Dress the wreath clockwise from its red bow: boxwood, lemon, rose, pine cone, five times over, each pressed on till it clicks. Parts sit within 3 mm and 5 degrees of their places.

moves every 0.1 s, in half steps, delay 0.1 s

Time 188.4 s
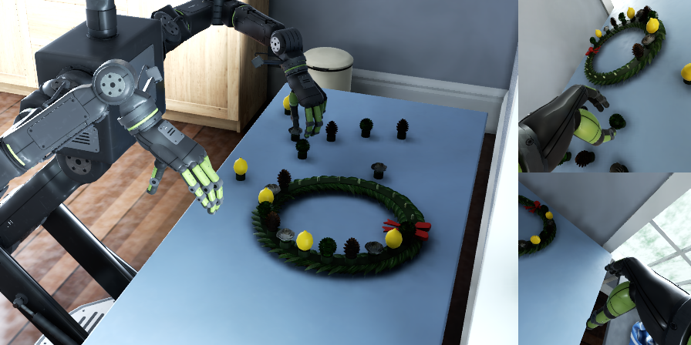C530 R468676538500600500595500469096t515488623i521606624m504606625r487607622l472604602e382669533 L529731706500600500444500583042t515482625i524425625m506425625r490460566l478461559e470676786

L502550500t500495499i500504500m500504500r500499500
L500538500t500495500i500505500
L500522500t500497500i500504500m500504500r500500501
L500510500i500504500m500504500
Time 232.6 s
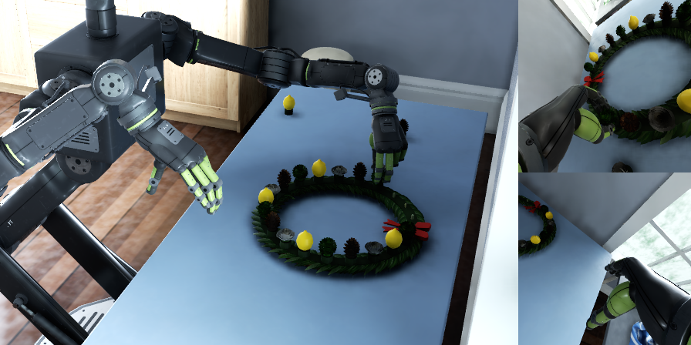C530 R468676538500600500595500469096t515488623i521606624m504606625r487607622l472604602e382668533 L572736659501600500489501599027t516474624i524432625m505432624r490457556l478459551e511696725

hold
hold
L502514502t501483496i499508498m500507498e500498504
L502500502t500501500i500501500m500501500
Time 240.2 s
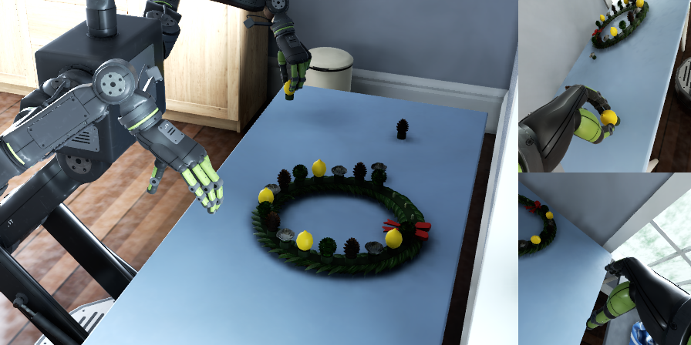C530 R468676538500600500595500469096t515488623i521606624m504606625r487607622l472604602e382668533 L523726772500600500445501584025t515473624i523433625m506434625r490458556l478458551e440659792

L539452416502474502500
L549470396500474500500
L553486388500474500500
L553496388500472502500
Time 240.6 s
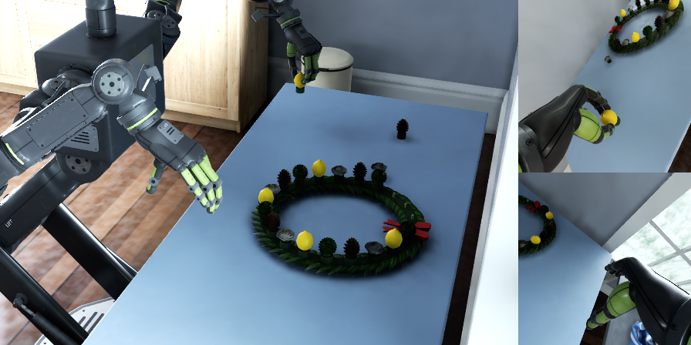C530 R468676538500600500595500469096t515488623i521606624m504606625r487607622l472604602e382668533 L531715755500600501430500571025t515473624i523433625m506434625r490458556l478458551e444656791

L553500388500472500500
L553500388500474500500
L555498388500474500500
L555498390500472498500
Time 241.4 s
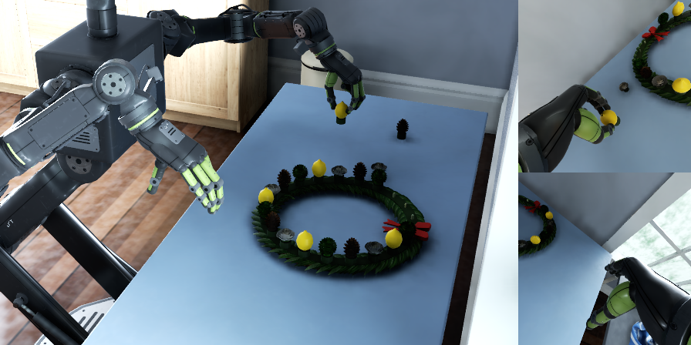C530 R468676538500600500595500469096t515488623i521606624m504606625r487607622l472604602e382668533 L555715705500600500408500538025t515473624i523433625m506434625r490458556l478458551e488688772

L551498386500474500500
L551498388500474498500
L553498388500476498500
L551500392500476500500
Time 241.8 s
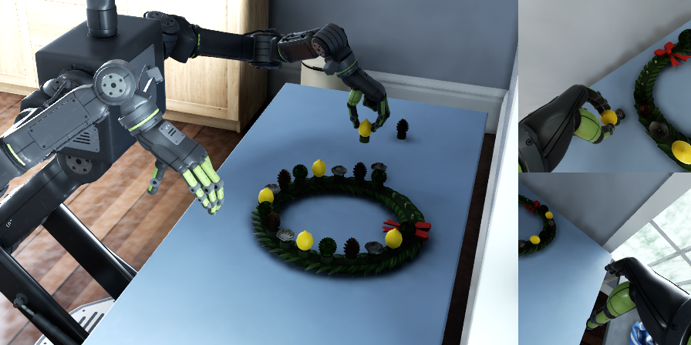C530 R468676538500600500595500469096t515488623i521606624m504606625r487607622l472604602e382668533 L567715679500600500402500519025t515473624i523433625m506434625r490458556l478458551e506694746

L545504400500474500500
L539510416502474498500
L530516436500478498500
L522520458500482498500
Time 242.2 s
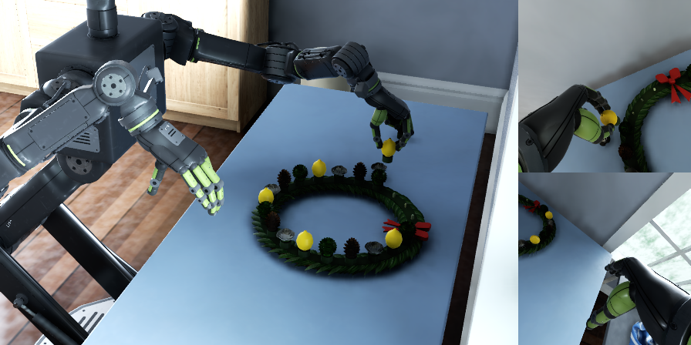C530 R468676537500600500595500469096t515488623i521606624m504606625r487607622l472604602e382668533 L577716657500600500400500500025t515473624i523433625m506434625r490458556l478458551e513691719

L512524478500486500500
L506518492500492500500
hold
L500502504500498498500
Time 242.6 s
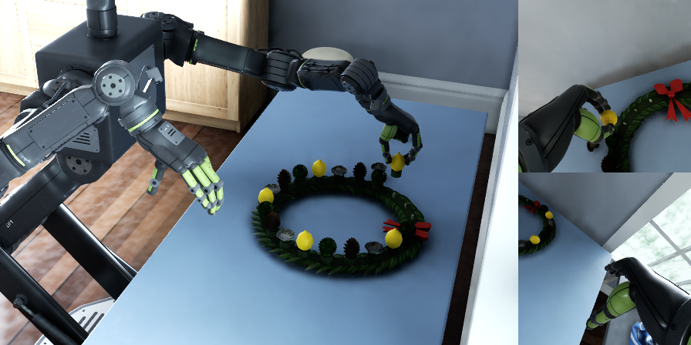C530 R468676538500600500595500469096t515488623i521606624m504606625r487607622l472604602e382668533 L580720650500600501401500489025t515473624i523433625m506434625r490458556l478458551e514691709

L498500504
Lt502474491i499513497r500499499
L498506502
L500522500
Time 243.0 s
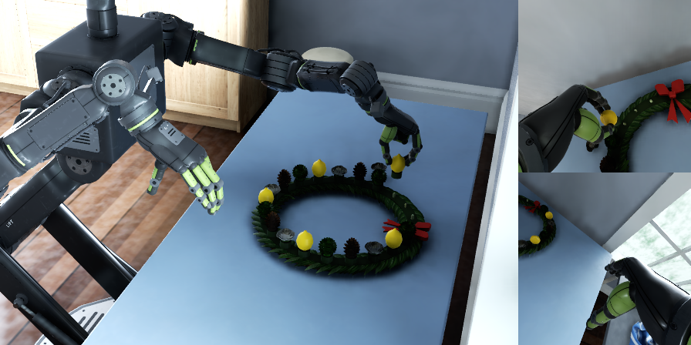C530 R468676538500600500595500469096t515488623i521606624m504606625r487607622l472604602e382668533 L580721650500600501401501488025t515473624i524433625m506434625r490458556l478458551e513691709

L500534498
L498536500498500500500
L498532502
L500524502
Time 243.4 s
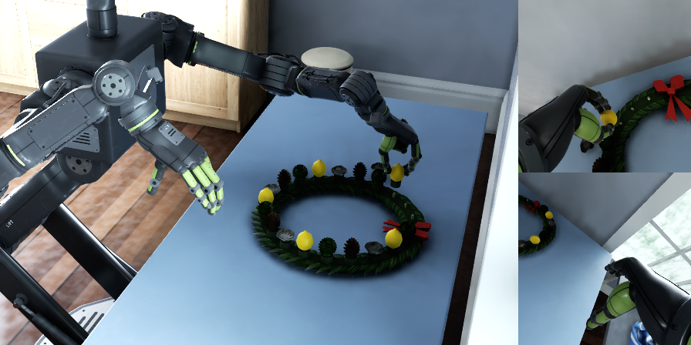C530 R468676538500600500595500469096t515488623i521606624m504606625r487607622l472604602e382668533 L580728650500600500401500488024t515473624i525434625m507434625r490457556l478458551e512695709

L500518502
L498514502
L498510502
hold
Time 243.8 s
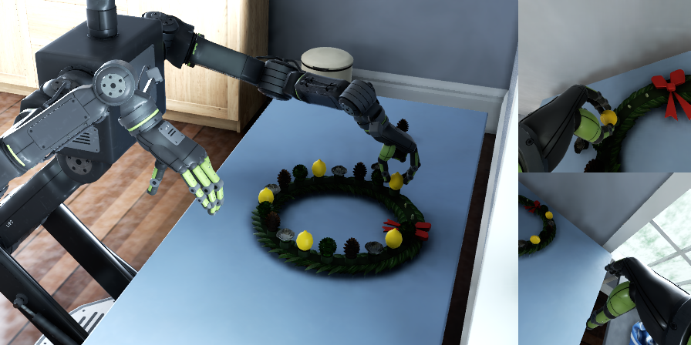C530 R468676538500600500595500469096t515488623i521606624m504606625r487607622l472604602e382668533 L580733650500600500401500488024t515473624i525434625m507434625r490457556l478458551e512697709

hold
hold
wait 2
L498498506
L496496506
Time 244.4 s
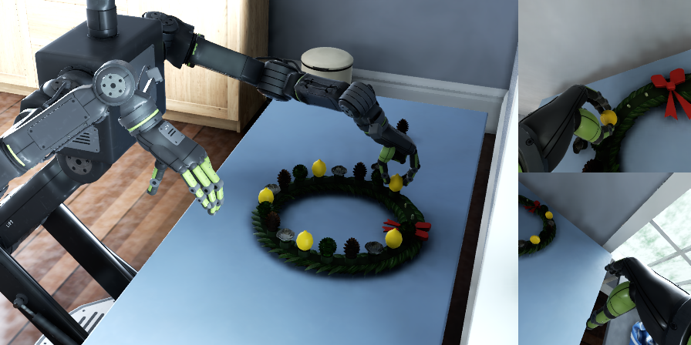C530 R468676538500600500595500469096t515488623i521606624m504606625r487607622l472604602e382668533 L580733650500600500401500488024t515473624i525434625m507434625r490457556l478458551e512698709

hold
hold
L500508502
L500516502t504471489i497515495m499515494
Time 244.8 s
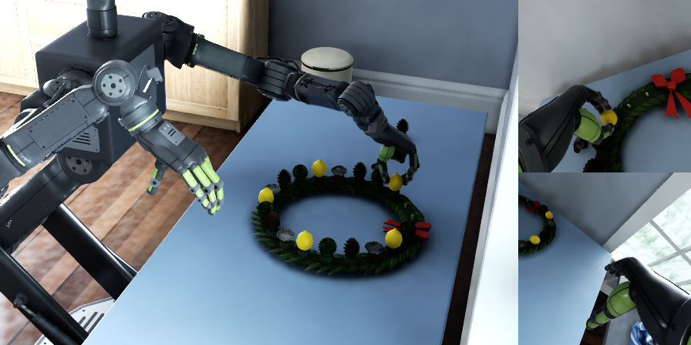C530 R468676538500600500595500469096t515488623i521606624m504606625r487607622l472604602e382668533 L580733650500600500401500488024t515473624i525434625m507433625r490457556l478458551e512698710

L498516504t505468488i497517494m499517493
L498520504e500502502
L498524504
L498526504
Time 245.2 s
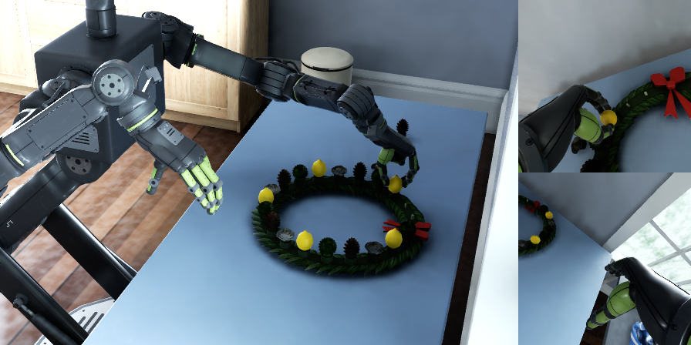C530 R468676538500600500595500469096t515488623i521606624m504606625r487607622l472604602e382668533 L580735650501600500401501489024t515473624i524434625m506434625r490457556l478458551e511698710

L500528504
hold
hold
hold
L498512504t502483495i499508498m500508497
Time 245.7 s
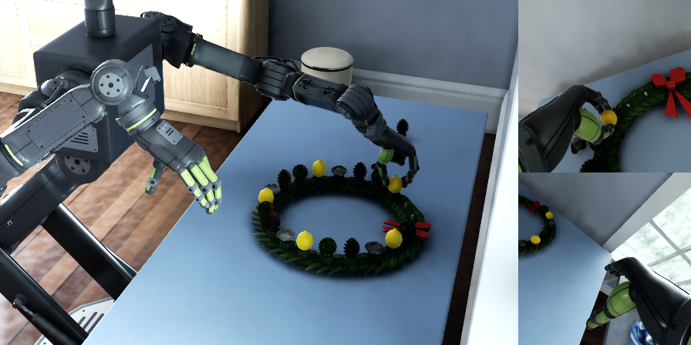C530 R467676538500600500595500469096t515488623i521606624m504606625r487607622l472604602e382668533 L580735650502600499401502489024t515474624i524435625m506434625r490457556l478458551e511698710

L498500504t500499500i500501500m500501500
L500498504t500503500i500498500m500498500
L498496504t500504500i500496500m500496500
L496490504t500507500i500491500m500491500r500501502l500501501
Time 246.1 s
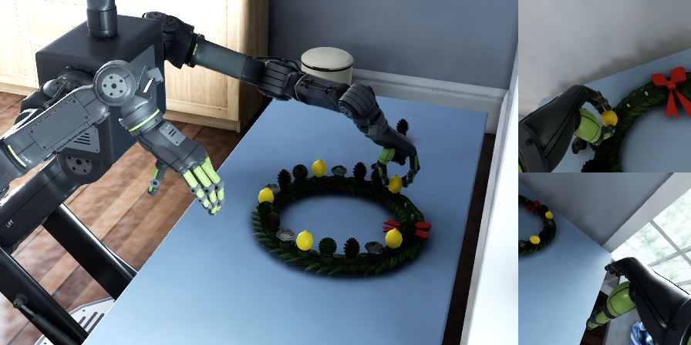C530 R469676538500600500595500469096t515488623i521606624m504606625r487607622l472604602e382668533 L580734650500600500401500489028t515476624i525433625m506433625r490457556l478458551e512698710

L498478502t500507500i499491500r500502506l501502504
L498462502t500504500i499495500r500501504l500502503
L498450506500502500500r500502504l501502505
L494442526500504500500t500499500r500501505l500500503
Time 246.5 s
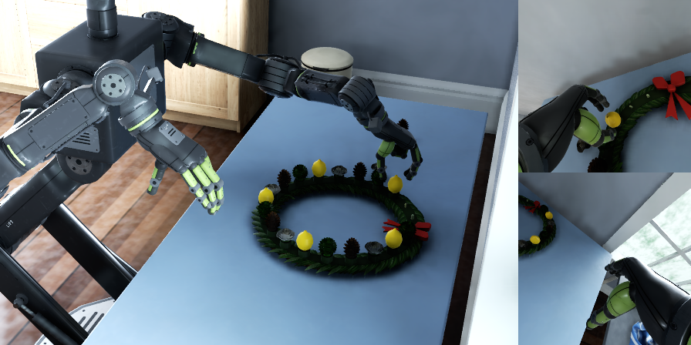C530 R468676538500600500595500469096t515488623i521606624m504606625r487607622l472604602e382668533 L580729650500600500401500489043t515483624i524424625m506425625r490459560l478460554e512696710

L490440548500506500500
L485460580500508500500r500499503l500500502
L483484604500508500500r500500502e489504600
L481504606500508502500
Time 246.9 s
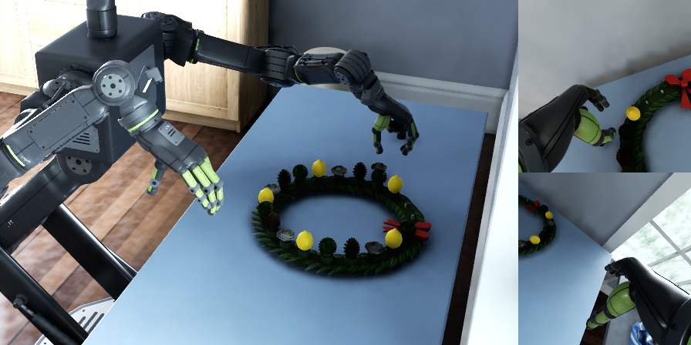C530 R468676538500600500595500469096t515488623i521606624m504606625r487607622l472604602e382668533 L578719663501600500400501493042t515482624i524424625m506425625r490460565l478460558e513693720

L483516592500508502500r500500501l501500501
L487526568500508500500
L492534546500508500500l501500501
L496530526l500501501
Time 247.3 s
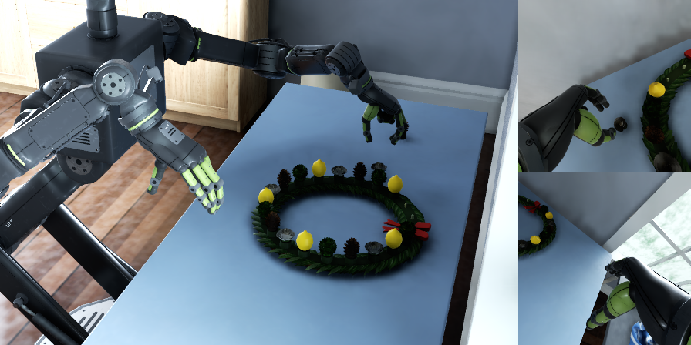C530 R468676538500600500595500469096t515488623i521606624m504606625r487607622l472604602e382669533 L575723681500600500400500500042t515482624i524425625m506425625r490460566l479460559e508696740

L498522512500502500500
L498512504500502500500
hold
hold
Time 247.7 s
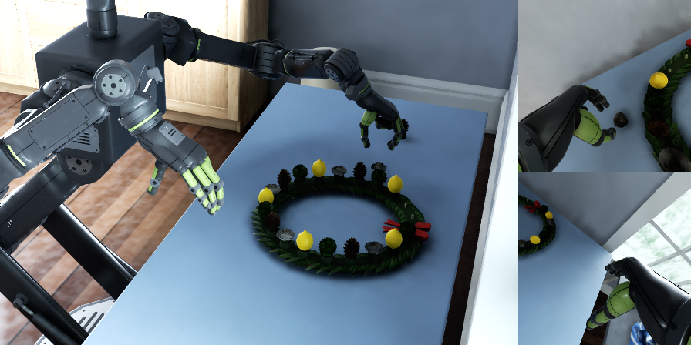C530 R468676538500600500595500469096t515488623i521606624m504606625r487607622l472604602e382669533 L574728683500600500400500502042t515482624i524424625m506425625r490460566l478461560e505698743

hold
L502502498
L504510494
L504524494
L504536496
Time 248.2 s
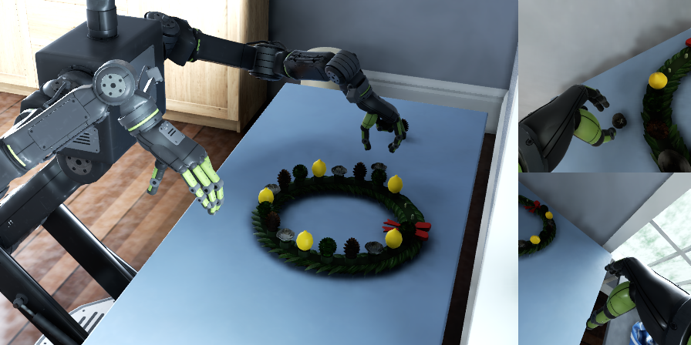C530 R468676538500600500595500469096t515488623i521606624m504606625r487607622l472604602e382669533 L575730682500600500400500502042t515482624i524424625m506425625r490460566l478461560e506699742

L502546500t501493499i500503499m500503499r500500499l501500499
L500550502t500496500i500504500m500504500r500499500l501500500
L498538502t500496500i500504500r500500501
L498522502t500498501i500503501m500504501r500500501
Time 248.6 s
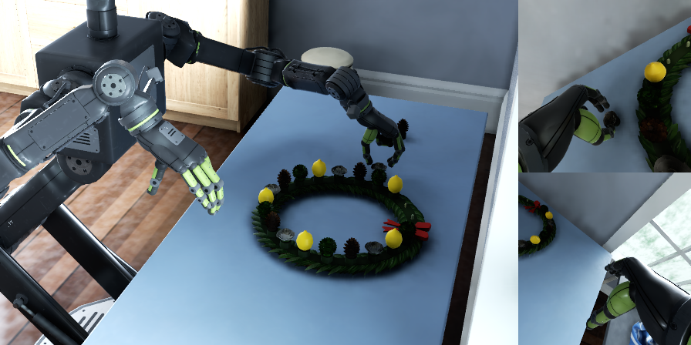C530 R468676538500600500595500469096t515488623i521606624m504606625r487607622l472604602e382669533 L575740682500600500400500502035t515477624i524427625m506428625r490460566l479461559e504703742

L500510502t500497500i500504500m500504500
Lt500497500i500504500m500505500
Lt500501500i500505500m500499500
Lt500496499i500502499m500502499r500500499
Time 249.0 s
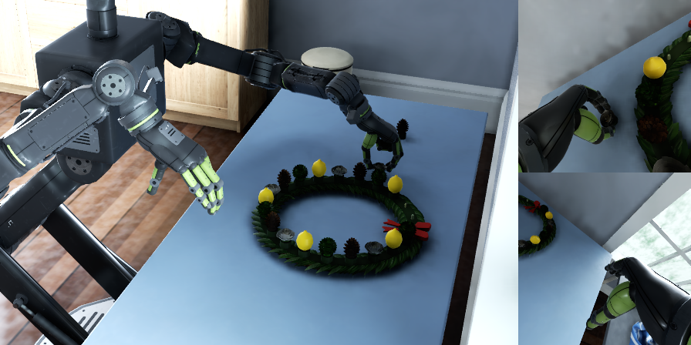C530 R468676538500600500595500469096t515488623i521606624m504606625r487607622l472604602e382669533 L576742682500600500400500502031t515477624i524431625m506431625r490460567l479461560e503704742

Lt501484496i499506498m500507497r500500497l500500498
L498496502t502477494i499508498m499510497l500500497
L498486502t502480494r500500497l501500497
L498474502t502481495r500500497l501500497
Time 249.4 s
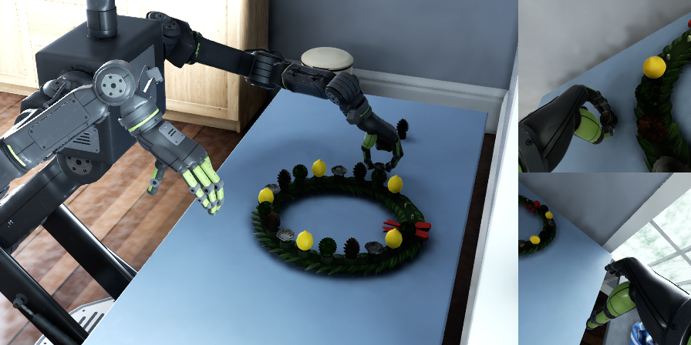C530 R468676538500600500595500469096t515488623i521606624m504606625r487607622l472604602e382669533 L575742682500600500400500502028t515474624i524432625m506431625r490460564l479461558e503704742

L498464502i498509498m500510497r500500497e508480502
L498462502i498510497r500500497l500500498
L500474502r500500497l500500498
hold
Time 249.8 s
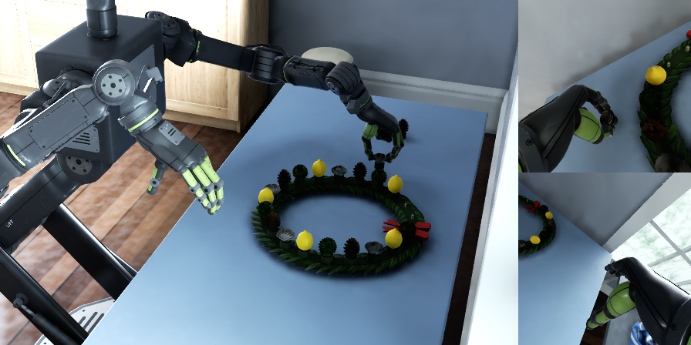C530 R468676538500600500595500469096t515488623i521606624m504606625r487607622l472604602e382668533 L575735682500600500400500502028t515474624i523432625m506431625r490460561l479461555e505701742

Lt501482495r500499497l500499498
L498498502
L498494502
L498478500500502500500i499509498r499499499l500499499
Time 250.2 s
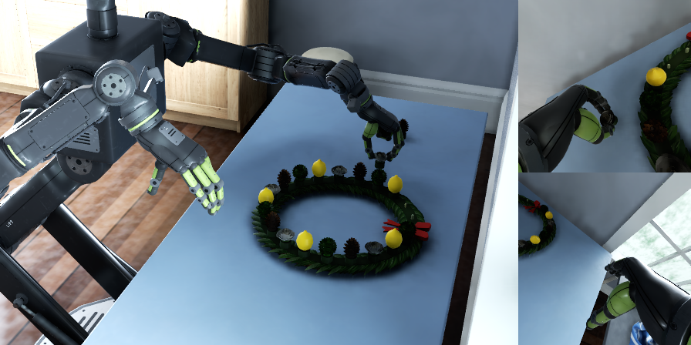C530 R468676538500600500595500469096t515488623i521606624m504606625r487607622l472604602e382669533 L575735682500600500400500502028t515474624i523432625m506431625r490459558l479460553e505701742

L500458496500504500500
L502444482500506500500
L506436464500508500500r500499499l500499499
L512442438500508500500
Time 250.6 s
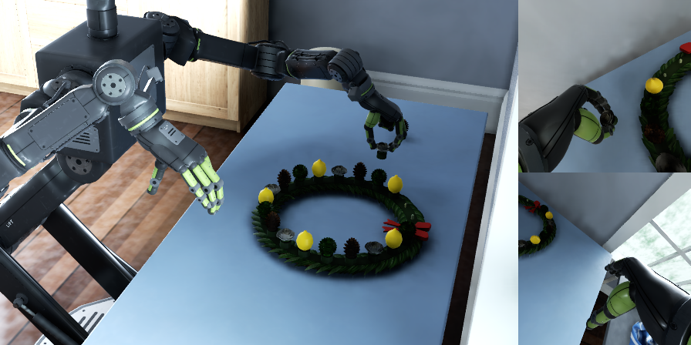C530 R468676538500600500595500469096t515488623i521606624m504606625r487607622l472604602e382669533 L576725679500600500400500505028t515474624i524432625m506431625r490459557l478459552e507698740

L519454414500508500500
L521474400500508500500
L523488398500508498500t501480494i499510497m500511496r500499499
L521500404498508498500t502478493i499511497m500512496
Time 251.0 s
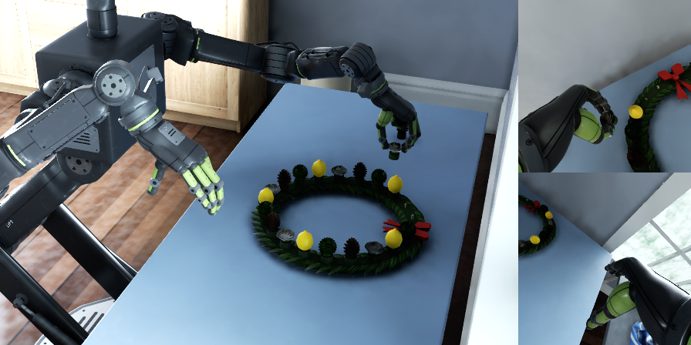C530 R468676537500600500595500469096t515488623i521606624m504606625r487607622l472604602e382669533 L581718659499600501401499511028t515474624i524432625m506431625r490458556l478458551e513692724

L517506416498508498500t502475492i498513496m500513495
L514514434500506498500t503474491m499514494
L510518452500506498500
L506520472498504500500m499514495
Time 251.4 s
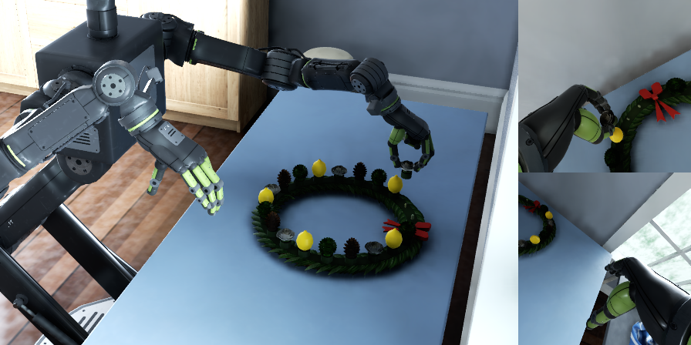C530 R468676537500600500595500469096t515488623i521606624m504606625r487607622l472604602e382668533 L585720641500600501401500517027t515474624i523432625m506431625r490457556l478458551e514689705

L504516488498504500500t502477493i499511497m500512496
L500510498t501482495i499509498m500510497
hold
hold
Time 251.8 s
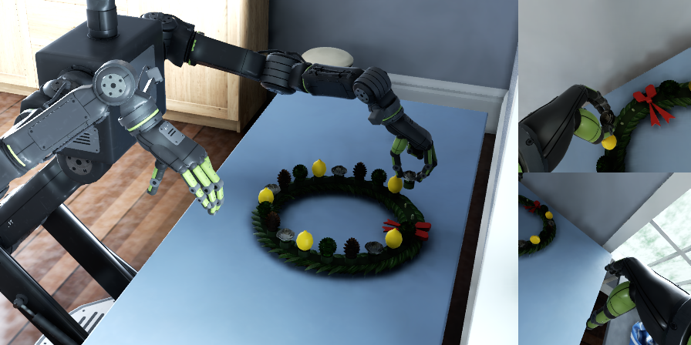C530 R468676538500600500595500469096t515488623i521606624m504606625r487607622l472604602e382669533 L585723638500600500402500520028t515474624i524432625m506431625r490457556l478458551e513689701

hold
L500516502e500502500
L500534502e498510502
L500538502
L498534502
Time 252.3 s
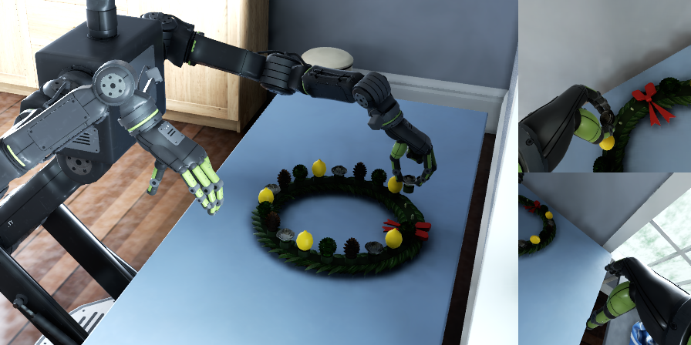C530 R468676538500600500595500469096t515488623i521606624m504606625r487607622l472604602e382669533 L585727638500600500402500519028t515474624i523432625m506431625r490457556l478458551e513691702

L498526502
L498520502
L498516502
L498512502
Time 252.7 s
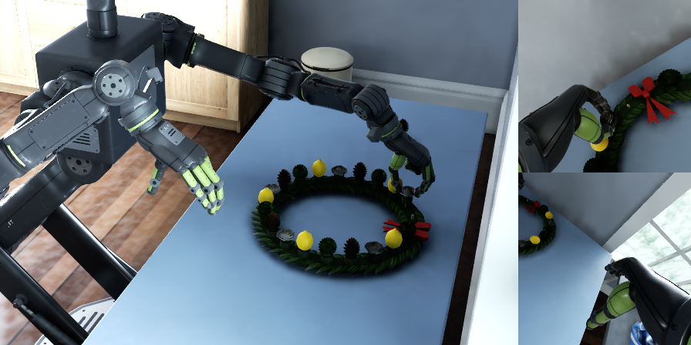C530 R468676538500600500595500469096t515488623i521606624m504606625r487607622l472604602e382669533 L585734638500600500402500519028t515474624i523432625m506431625r490457556l478458551e512694702

L500506502
hold
hold
hold
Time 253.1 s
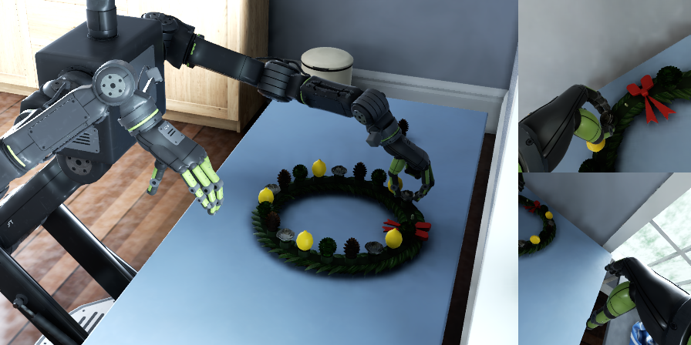C530 R468676538500600500595500469096t515488623i521606624m504606625r487607622l472604602e382669533 L585736638500600500402500520028t515475624i523432625m506431625r490457556l478458551e512695701

L500510504t501479494i499510497m500511496
L500520504
L500524502t501477493i499511497m500512496
L500528504500498500500t502473491i499511497m499512496
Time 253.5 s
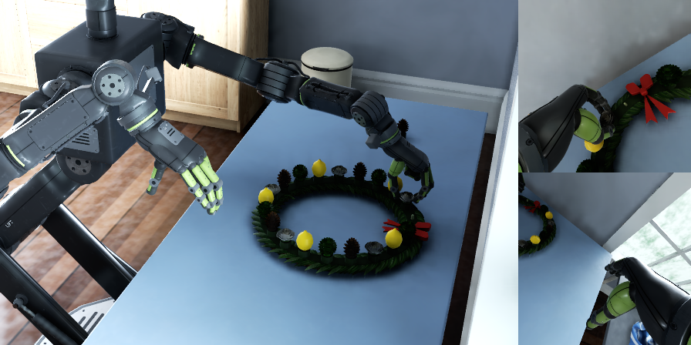C530 R468676538500600500595500469096t515488623i521606624m504606625r487607622l472604602e382669533 L585737638500600500402500520028t515475624i524433625m506432624r490457556l478458551e512695701

L500528504t503469489i498512496m499513495
Lt503468489i498513496m499514495
Lm500514495
hold
L500524506t503476493i499510498m500510497
L500512506t501492498i500503499m500504499
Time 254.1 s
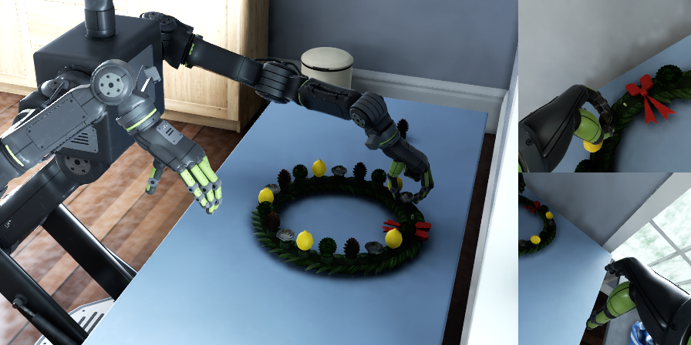C530 R468676538500600500595500469096t515488623i521606624m504606625r487607622l472604602e382669533 L585738638501600499402501519027t515475624i523434624m506432624r490457556l478458551e511696701

L500500506t500501500i500499500m500499500
L500498504t500503500i500497500m500497500
L500496504t499505500i499495500m499495500
L498488504t500505500i500493501m500494501r500502504l500502504
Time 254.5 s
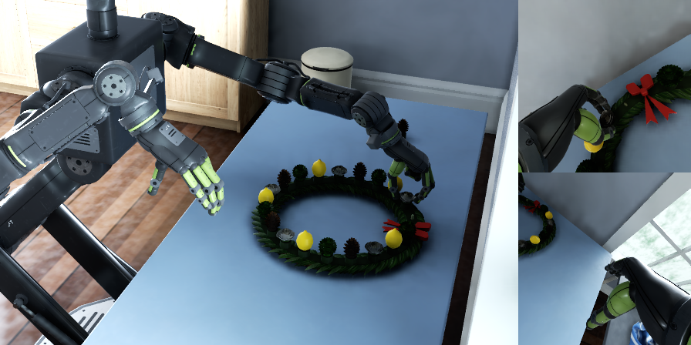C530 R468676537500600500595500469096t515488623i521606624m504606625r487607622l472604602e382669533 L585738638500600500402500519033t515478624i524431625m506430624r490457556l478458551e512696701

L498474502i500495501m500496501r500501503l500501503
L498456502t500501500r500502507l501502506
L498442508r500501504
L502432532500498500500m501500500l500500503
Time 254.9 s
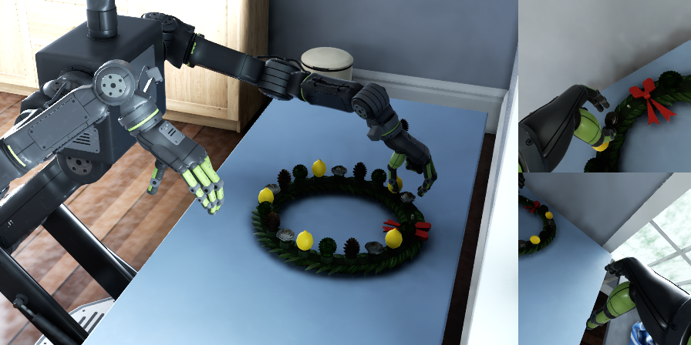C530 R468676538500600500595500469096t515488623i521606624m504606625r487607622l472604602e382669533 L585731639500600500402500519042t515482624i523425626m506425625r490459561l478460556e512694702

L506432560r500500502l500500502
L511452594500498500500r500500502l500500502e507484574
L515474620r500500502
L515490632500498500500r500500502
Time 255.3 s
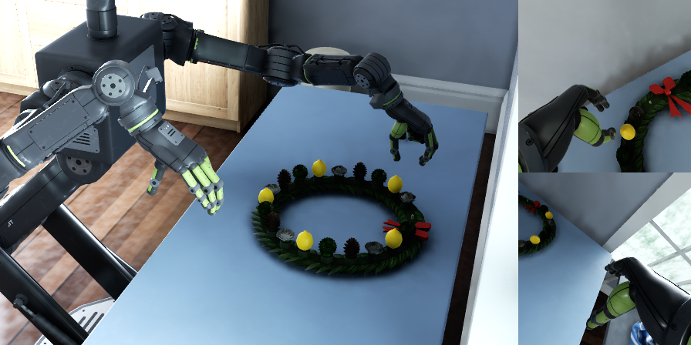C530 R468676538500600500595500469096t515488623i521606624m504606625r487607622l472604602e382669533 L588719654500600500401500517041t515482624i523425626m507425625r490460564l478461559e514689712

L515498632500496500500r500500502
L517498632
L517498630500498500500
L515498630e477494576
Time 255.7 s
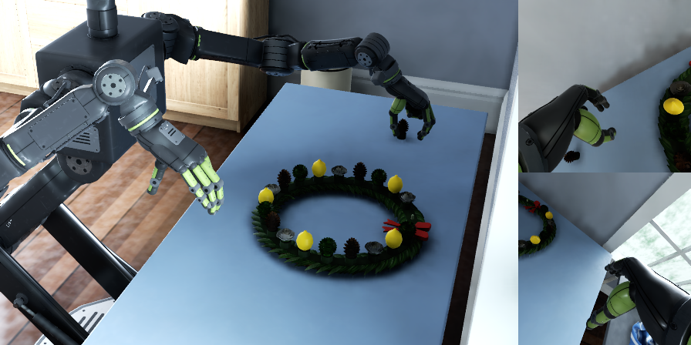C530 R468676538500600500595500469096t515488623i521606624m504606625r487607622l472604602e382668533 L591718683501600500401500515041t515482624i523425626m507425625r490460566l478461559e511691732

L517498632500498500500e475488572
L517500632
L515504628498496500500
L515510618
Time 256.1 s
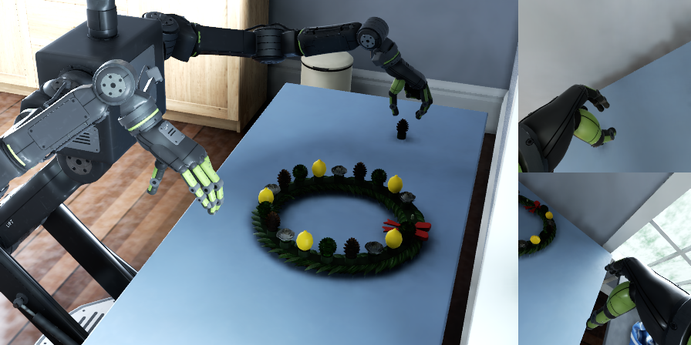C530 R468676538500600500595500469096t515488623i521606624m504606625r487607622l472604602e382669533 L595719712500600500401500513041t515482624i523425626m507425625r490460566l478461559e506689748

L513516604500498500500
L509524582
L508530560500498500500
L504528536
